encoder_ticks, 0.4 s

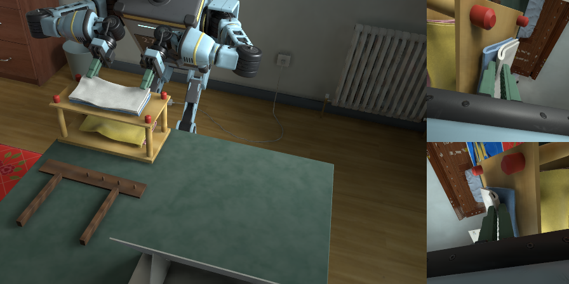R joints 127 31 -82 126 35 -101 -3, 570 -101 206, 87 -5 -49, -49 0 -87, 5. L joints 128 34 -83 127 37 -94 -3, 569 100 204, 87 -4 -50, 50 0 87, 10. Torso joints 262. Base. Camera 1667 591 981, -75 -16 -65, -26 96 7
3495,2399,1117,3483,2442,902,2016,5,3508,2436,1107,3498,2466,979,2013,10,262,0,0,2048

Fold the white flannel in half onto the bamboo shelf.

3496,2396,1117,3483,2442,897,2019,17,3508,2435,1107,3500,2465,976,2015,17,262,0,0,2048
